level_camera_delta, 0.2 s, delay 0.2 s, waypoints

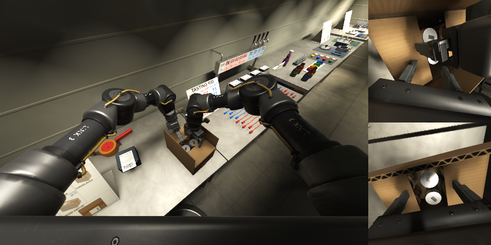R 54 648 406, 0 100 0, 68 0 -74, 110. L -22 628 415, 36 85 -38, 19 -47 -86, 60. Base. Head 0 50. Camera 784, 0 77 64, 100 0 0

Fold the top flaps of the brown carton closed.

R500507500500500501499 L490462506499500500521 B500500500 E499500
